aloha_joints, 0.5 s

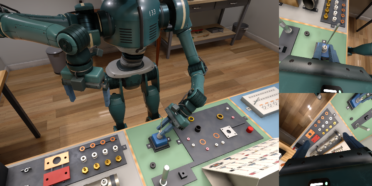R joints 130 59 -119 114 -70 89 -100, 399 -273 1142, 0 -1 -100, 50 86 -1, 110. L joints 28 18 -38 93 -114 75 -52, 442 -11 899, 1 -71 -71, -100 0 -1, 22. Torso joints 473. Base. Camera 829 -256 1539, -69 25 -68, 34 94 0
[0.484, 0.310, -0.668, 1.625, -1.998, 1.305, -0.903, 0.20, 2.266, 1.035, -2.071, 1.992, -1.229, 1.550, -1.749, 1.00, 0.473, 0.000, 0.000, 0.000]

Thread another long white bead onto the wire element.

[0.455, 0.383, -0.622, 1.665, -1.969, 1.297, -0.897, 0.27, 2.266, 1.035, -2.071, 1.992, -1.229, 1.550, -1.749, 1.00, 0.473, 0.000, 0.000, 0.000]
